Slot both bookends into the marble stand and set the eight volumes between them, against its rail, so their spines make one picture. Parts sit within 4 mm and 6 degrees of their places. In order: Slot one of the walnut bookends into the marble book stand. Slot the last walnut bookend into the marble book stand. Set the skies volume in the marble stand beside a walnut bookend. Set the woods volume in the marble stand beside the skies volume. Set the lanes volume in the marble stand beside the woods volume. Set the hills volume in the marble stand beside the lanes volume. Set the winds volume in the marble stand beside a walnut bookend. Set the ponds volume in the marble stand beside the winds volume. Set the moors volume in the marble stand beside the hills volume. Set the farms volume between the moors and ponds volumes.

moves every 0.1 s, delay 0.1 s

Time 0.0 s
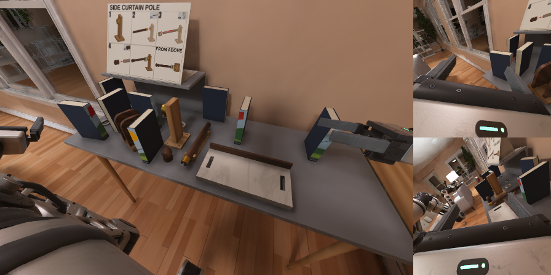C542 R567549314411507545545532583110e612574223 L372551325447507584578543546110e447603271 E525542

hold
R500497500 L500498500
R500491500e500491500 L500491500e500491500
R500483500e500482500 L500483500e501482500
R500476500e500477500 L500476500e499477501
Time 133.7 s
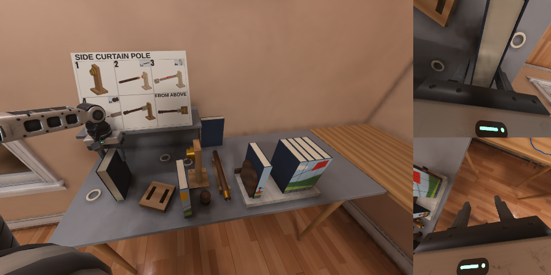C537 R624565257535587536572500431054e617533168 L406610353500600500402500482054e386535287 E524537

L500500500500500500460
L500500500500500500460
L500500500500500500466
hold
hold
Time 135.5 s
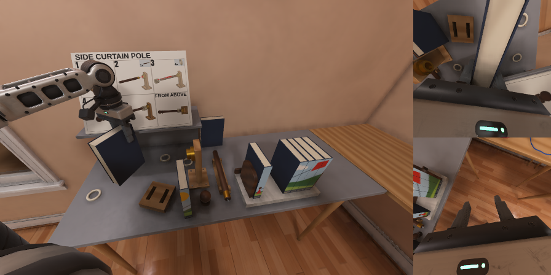C537 R624565257535587536572500431054e617533167 L431575349500600500411500545035e389533292 E524537

L526468495500520500500e511493515
L527469495499520500500e513494516
L527470495499519500500e515493518
L528470495500519500500
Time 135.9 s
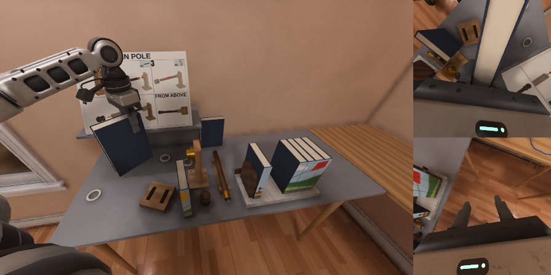C537 R624565257535587536572500431054e617534168 L443563347500600500427500569035e394530299 E524537

L529473495500519500500
L530477495500519500500
L531481495500519500500
L533484494500520500500
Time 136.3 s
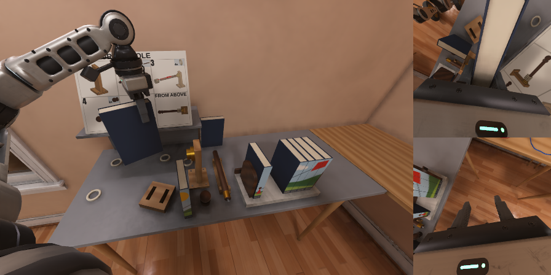C537 R624565257535587536572500431054e617534168 L455553345500600500450500586035e401527306 E524537

L535487493499520501500e522485516
L536490493499519501500e521481513
L537493493500519500500e522482512
L539496493500519500500e525488514
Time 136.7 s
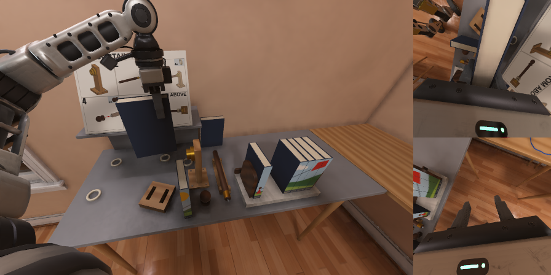C537 R624565257535587536572500431054e617534168 L471549343501600500477500597035e410520312 E524537

L540498493500519501500e527489514
L540499492500519501500e528487512
L539498492500520500500e528487510
L539497493500520500500e530490510
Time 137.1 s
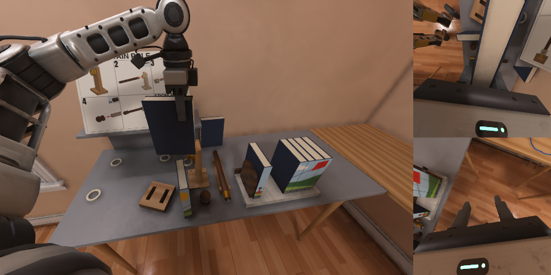C537 R624566257535587536572500431054e617534168 L488550340501600499506500600035e422515318 E524537

L539498493501519501500
L539498493501519501500
L539498492500519500500
L539498492500519500500
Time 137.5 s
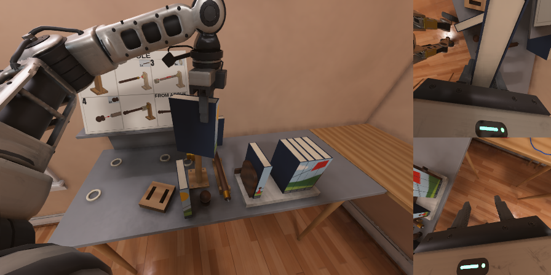C537 R624565257535587536572500431054e617534168 L505550337500600500534500594035e436514322 E524537

L539498493500519501500
L540498493501519501500
L540498493501519500500e537494499
L539498492501519500500
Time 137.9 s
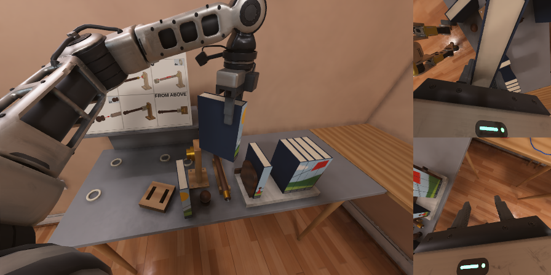C537 R624565257535587536572500431054e617534168 L524549334500600500562500578035e453513323 E524537

L538498493500519500500
L539498493500520500500
L539498493501519500500
L539498492501519500500
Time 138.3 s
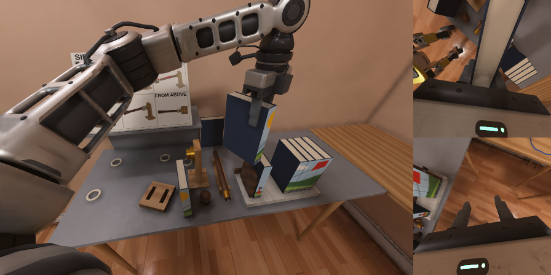C537 R624565257535587536572500431054e617534168 L539550331500600499580500560035e469512321 E524537

L539498492501519500500
L539498493501519500500e541496482
L539499493501519500500e542496478
L538502493501519500500e541499475
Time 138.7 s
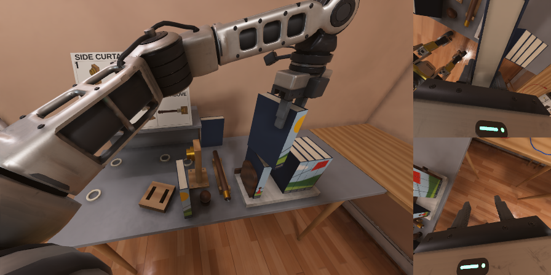C537 R624565257535587536572500431054e617534168 L555550328500600499594500535035e487512314 E524537

L531518494502516500500
L523536496502512500500
L510549499501506500500
L501553501
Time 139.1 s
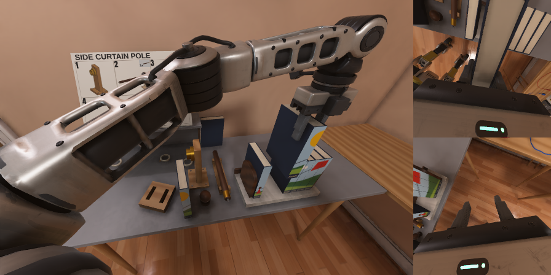C537 R624565257535587536572500431054e617534168 L566564326500600500599500517035e496519310 E524537

L496554501
L496552500
L495545499
L493538499
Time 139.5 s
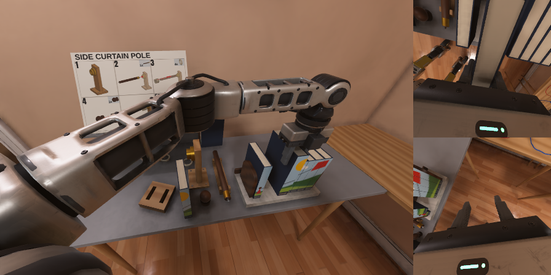C537 R624565257534587536572500431054e617534168 L564586326501600499599500517035e493532314 E524537

L492532499
L492526499
L495514500
hold
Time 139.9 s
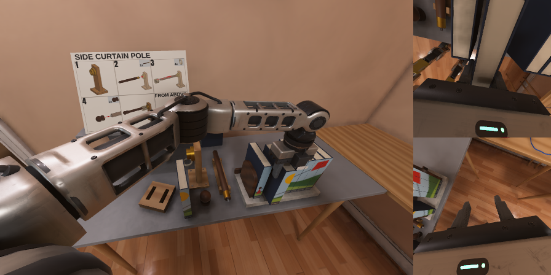C537 R624565257535587536572500431054e617534168 L561598326500600499598500517035e490538315 E524537

hold
hold
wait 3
L498504501502500501500
L495510503e498503501
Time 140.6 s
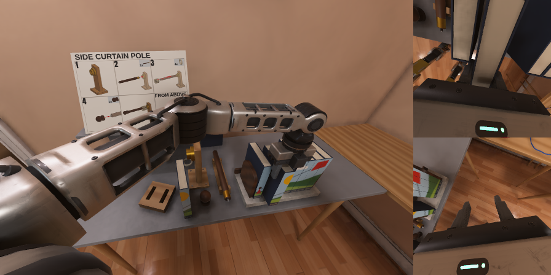C537 R624565257535587536572500431054e617534168 L561599327500600500598500517035e490539315 E524537

L494510502e498503502
L496506501e498500502
L498504500
L499502501
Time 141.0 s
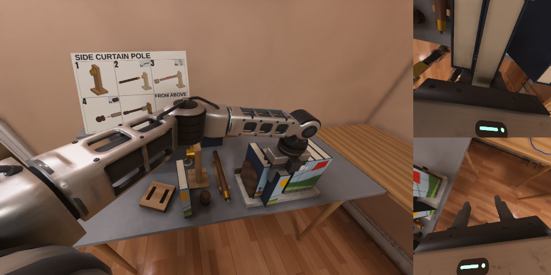C537 R624565257534587536572500431054e617534168 L560603327500600500598500517035e489540316 E524537

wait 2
L500500500
hold
L500502500500500500512
hold
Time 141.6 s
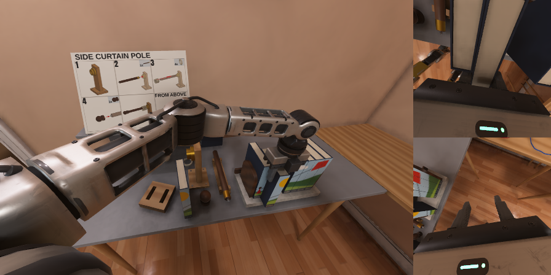C537 R624565257535587536572500431054e617534168 L560603327500600500598500517037e489540316 E524537

hold
L500500500
L500499499501500500500
L501500495504500501500
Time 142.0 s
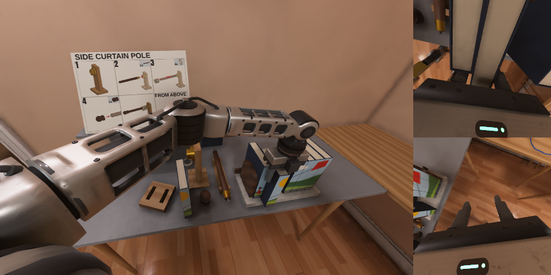C537 R624565257535587536572500431054e617534168 L560603327500600501598500517047e489540316 E524537

L501500491508500502500
L502500485513500502500
L503500483516500502500
L503501485517500502500
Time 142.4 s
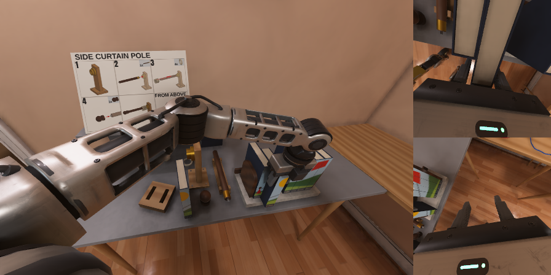C537 R624565257535587536572500431054e617534168 L561604321497598521598499517047e491538315 E524537

L502503490517500503500
L501504492516500503500
L501504493516500503500
L501504494513500502500
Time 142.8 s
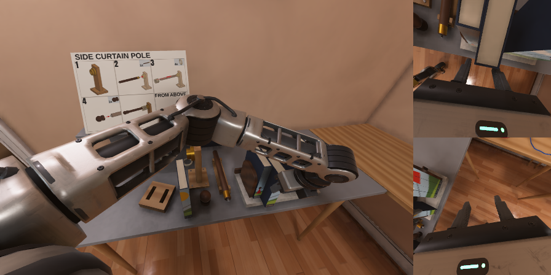C537 R624565257535587536572500431054e617534168 L561605318493591541598500517047e497536311 E524537

L501503496510500502500
hold
hold
L500500500500500500500
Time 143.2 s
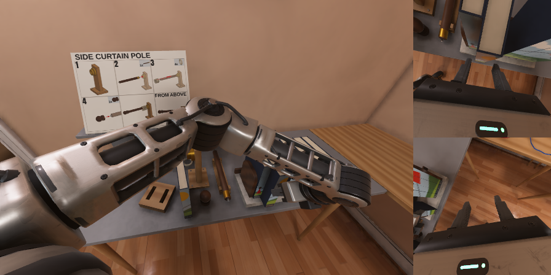C537 R624565257535587536572500431054e617534168 L561606317491587549598500517047e500537308 E524537

L500500500500500500466
hold
hold
hold
L499500504
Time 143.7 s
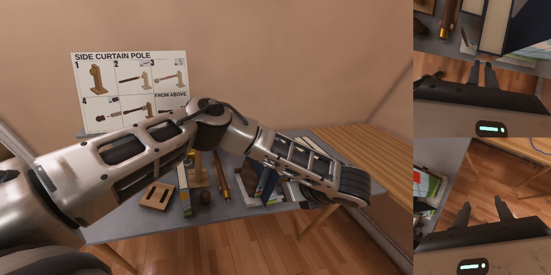C537 R624565257535587536572500431054e617534168 L561606317491587549598500517013e500537308 E524537

L498500510
L497500516
L497500519
L497500519e495496504
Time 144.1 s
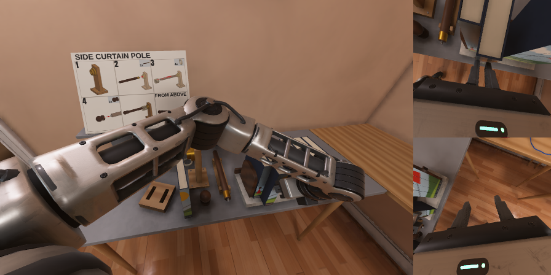C537 R624565257535587536572500431054e617534168 L560606321491587549598500517013e498537310 E524537

L497500517
L497500514
L497501511
L498500508
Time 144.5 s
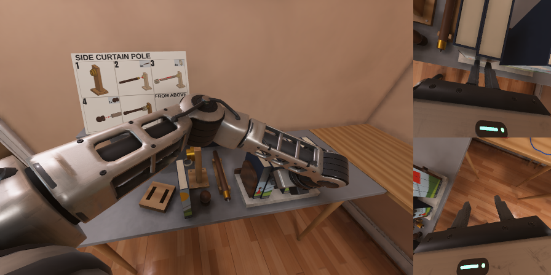C537 R624566257535587536572500431054e617534168 L559606328491587549598500517013e496536312 E524537

hold
hold
hold
L502494492501500500540
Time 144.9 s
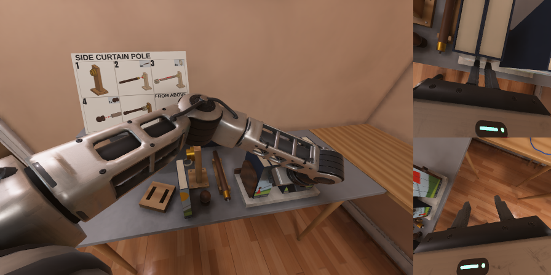C537 R624566257535587536572500431054e617534168 L559606329492587548599500517013e496536312 E524537

L504487480501500500540
L503477468500500500535
L496469467500500500500
L478471480500502500500
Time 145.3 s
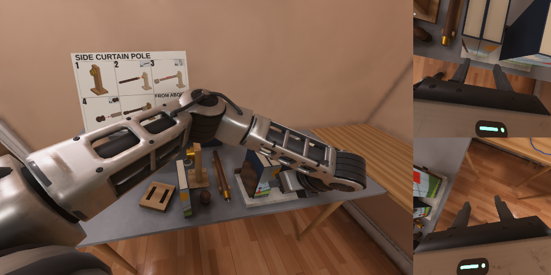C537 R624566257535587536572500431054e617534168 L559597318492587549599500517053e497531311 E524537

L459479496500503500500e467478521
L448484507500503500500
L446487511500502501500
L447487511500502501500
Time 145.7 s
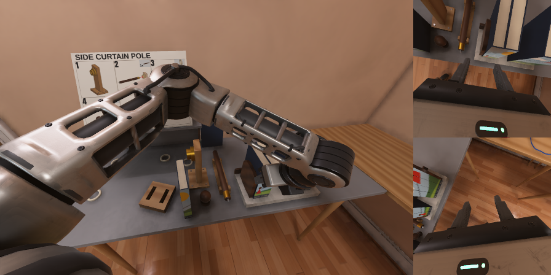C537 R624566257534587536572500431054e617534168 L537589319494586550599499512054e480523320 E524537

L446487512500503501500
L446488512499503500500
L446488512499503500500
L446488511500503501500
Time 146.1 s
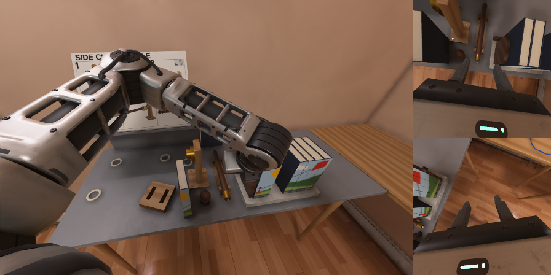C537 R624566257534587536572500431054e617534168 L518584323497587550600499508054e456519325 E524537

L446488511500502501500e439490495
L446488511500502501500
L447488511500503501500
L447487512500503501500
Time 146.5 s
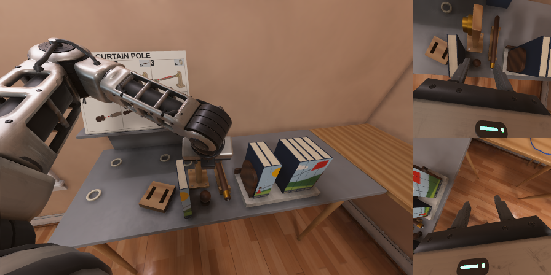C537 R624565257534587536572500431054e617534168 L495578327499586550600499504054e428516320 E524537

L447487512499503501500
L447488511500503501500
L447488510500503500500
L447488511500502500500
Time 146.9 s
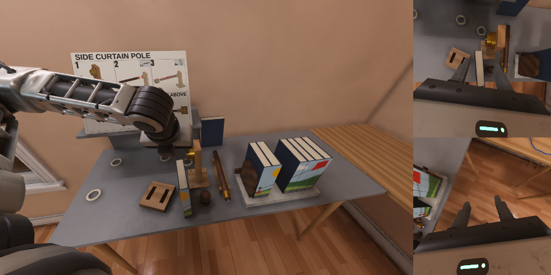C537 R624565257534587536572500431054e617534168 L469572332502587550600499498054e400522304 E524537

L447487511500502501500
L447487511500503501500
L449488511500503501500
L457490509500502501500
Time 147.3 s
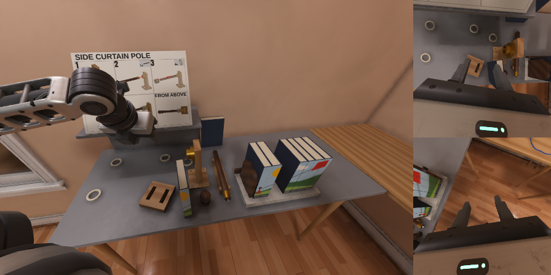C537 R624565257534587536572500431054e617534168 L448567337503587550600500494054e383535282 E524537

L468493507500502500500
L483496504e496512486
L494499501
hold
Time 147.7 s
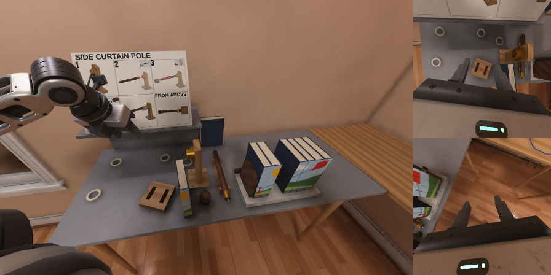C537 R624565257535587536572500431054e617534168 L441565338504587550600499493054e381540274 E524537

hold
B500500501
B500500510
B500500526
R500500501 L499500500 B500500543
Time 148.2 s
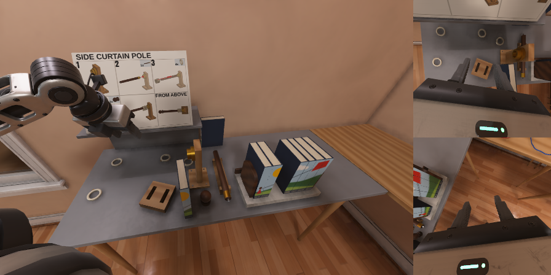C537 R624565257534587536572500431054e617534168 L441565338504587550600500493054e381540274 E524537

R499500501 B500500556
R499500501 L499500500 B500500564
B500500564
B500500558
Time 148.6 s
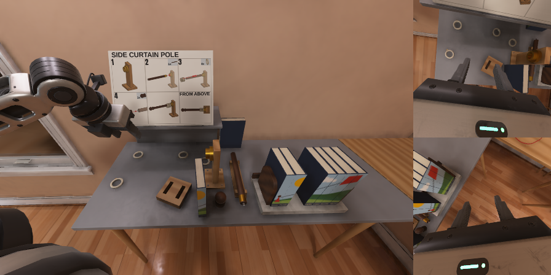C537 R624565257535587536572500431054e618534171 L441565338504587550600500493054e379540271 E524537

B500500546
B500500530
R501500499 B501500513
R501500498 L501500500 B504500510
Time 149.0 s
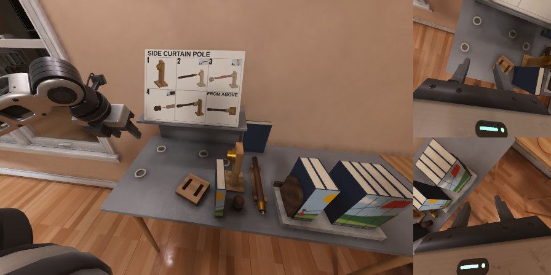C537 R624565257535587536572500431054e617534168 L441565338504587550600499493054e381540274 E524537

B509500521
R500500502 B516501537
B522501551
L499501501 B527501561
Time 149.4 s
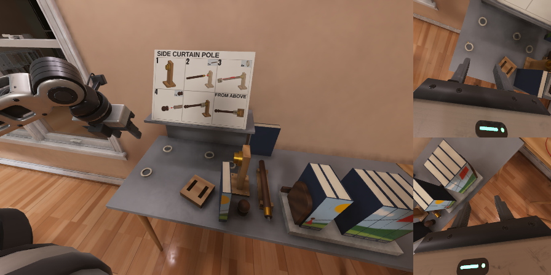C537 R624565257535587536572500431054e617534168 L441565338504587550600500493054e381540274 E524537

B530502569
R499500501 B532502573
L499500501500499500500 B532502574
B531502572
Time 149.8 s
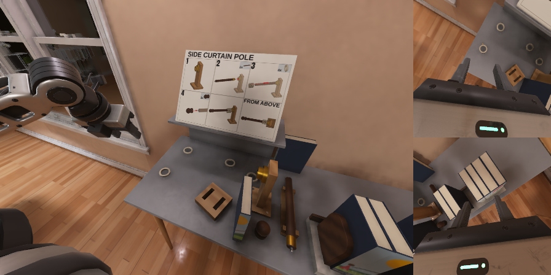C537 R624565258534587536572500431054e619534173 L441566338504587550600499493054e380540272 E524537

R500500499 B528502566
B525502557
R500500499 B520501546
L501500499 B514500533
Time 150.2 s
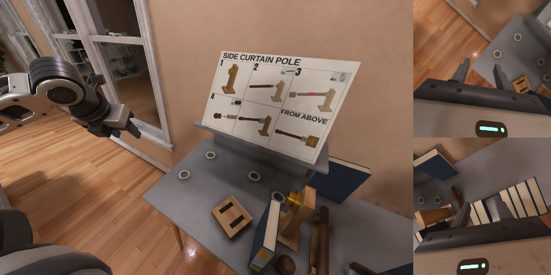C537 R624565257535587536572500431054e618534171 L441565338503587550600499494054e380540273 E524537

R500500498 B507500518
L501499499
R500499498 L501500500500501500500
hold
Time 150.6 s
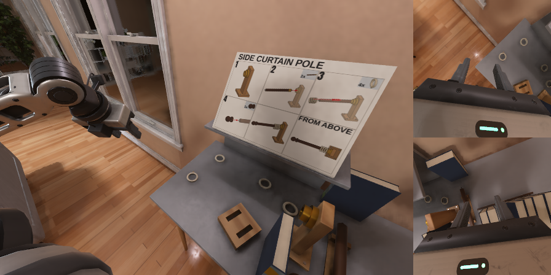C537 R624565257535587536572500431054e617534168 L441565338504587550600500494054e381540274 E524537

L500500500
hold
hold
hold
E492500
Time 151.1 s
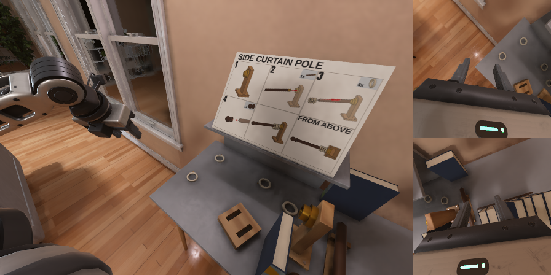C537 R624565257535587536572500431054e617534168 L441565338504587550600500493054e381540274 E524537

E468500
E435500
E402500
E382500
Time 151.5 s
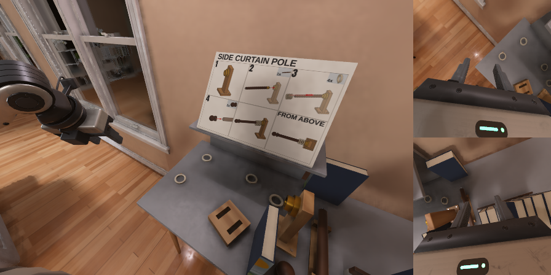C537 R615565283526587543585500448054e627534194 L419565322493587550599500515054e373540247 E512537

E380500
E397500
E430500
hold
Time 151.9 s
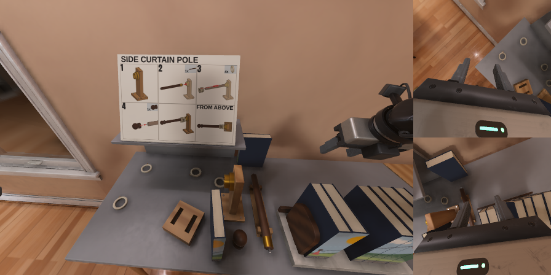C537 R579565327504587550600500491054e628534253 L385565276472587541582500557054e378540188 E486537

hold
hold
hold
hold
hold
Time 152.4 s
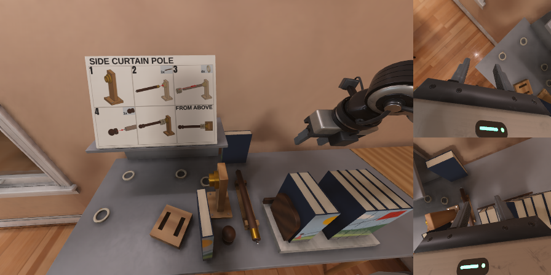C537 R573565331502587550600500496054e627534259 L383565270470587540579500561054e380540182 E483537

R495503506498504501500
R491506512495509501500
R486510518493514502500
R483511520492516503500
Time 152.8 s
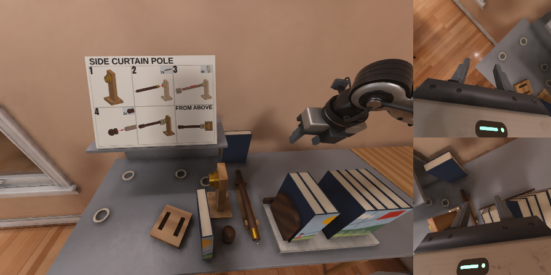C537 R570568335506590544599501484054e624532270 L383565270470587540579500561054e380540182 E483537

R482511521491517503500
R482511522491517503500
R482512522491517503500
R482512522491517504500
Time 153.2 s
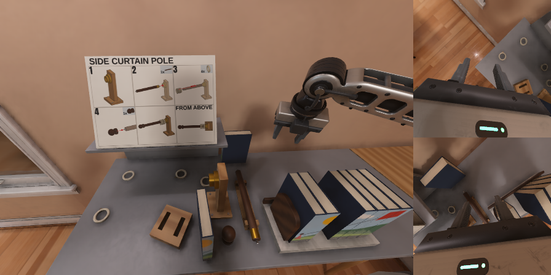C537 R562573345511595529592502460054e615531288 L383565270470587540579500561054e380540182 E483537

R481511522492518505500
R481511522492518505500
R480511522493517505500
R480511522493517506500e475500523
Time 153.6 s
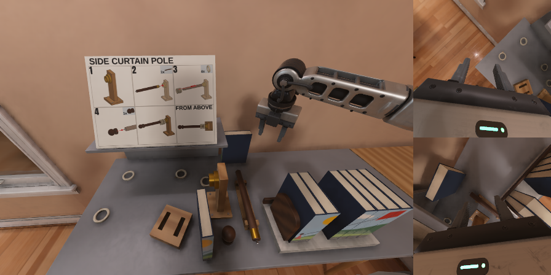C537 R553578355509599513576501435054e604531301 L383565270470587540579500561054e380540182 E483537

R480510523494517507500e475499521
R480510523495517507500
R479511523495517507500
R479511523495517508500
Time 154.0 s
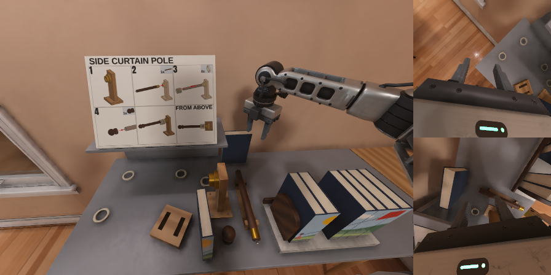C537 R545582364502600503559501419054e593532309 L383565270470587540579500561054e380540182 E483537

R479510524495517508500
R479510524496517508500
R478510524497517509500
R479510524497517509500
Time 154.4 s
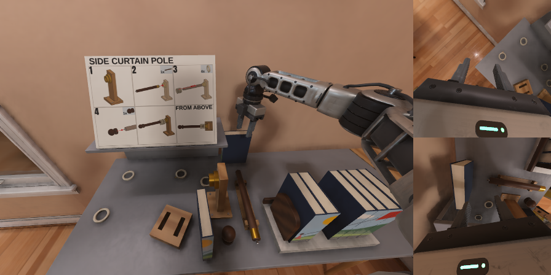C537 R536586374490599497536501407054e582535315 L383565270470587540579500561054e380540182 E483537

R479510524498518509500
R480510524498517509500
R483509521498514507500
R487506516499511506500
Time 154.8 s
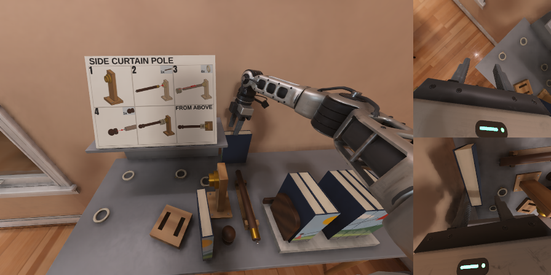C537 R527591383477597497513500401054e569538319 L383565270470587540579500561054e380540182 E483537

R493503508500506503500
R498501503
hold
R500500500500500500500
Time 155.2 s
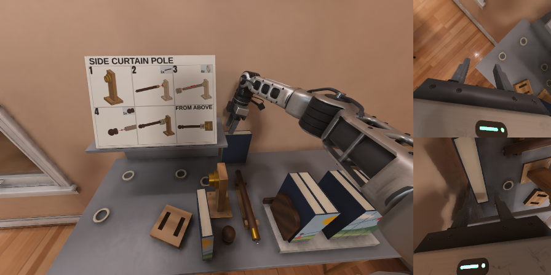C537 R525591386474597498508500400054e566538320 L383565270470587540579500561054e380540182 E483537

hold
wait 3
R501500500
hold
hold
